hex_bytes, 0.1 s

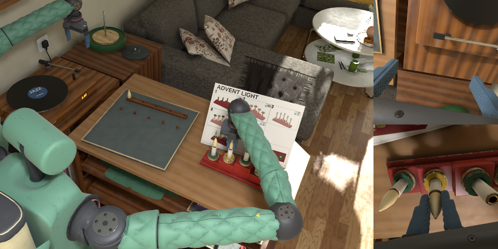R 268 1212 1164, 0 100 0, 94 0 -34, 18. L -482 1071 1708, 0 100 0, -87 0 49, 110. Camera 1361, 4 69 73, 100 -6 0

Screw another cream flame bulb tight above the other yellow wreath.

7FF80B8007F6818A96EBB800800800800800800000
